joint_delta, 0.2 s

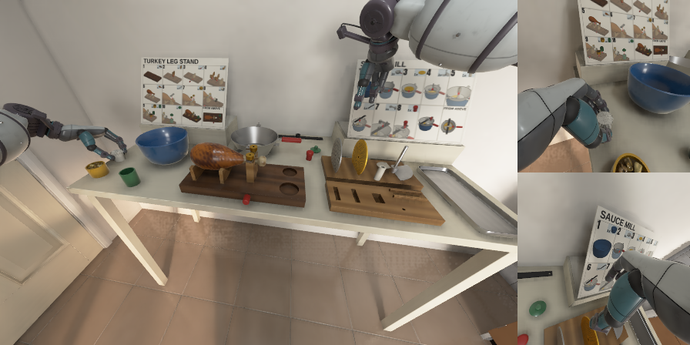R joints 147 45 -95 82 65 -99 81, 889 -369 242, -1 -1 -100, 64 -77 0, 59, tips 21 4 153, 21 112 155, 9 54 93. L joints 123 52 -90 30 140 -76 -32, 891 597 31, -14 -56 -81, -97 24 0, 31, tips 22 -34 153, 34 -86 154, 9 -86 154. Torso joints 283. Base. Head 0 36. Camera 264 0 397, 80 0 -59, 0 -100 0

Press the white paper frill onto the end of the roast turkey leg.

R500500500500500500500499t500500500i500500500m500500499 L505502501503496498505484t501480495i499509498m499509498 B500500500 E500500
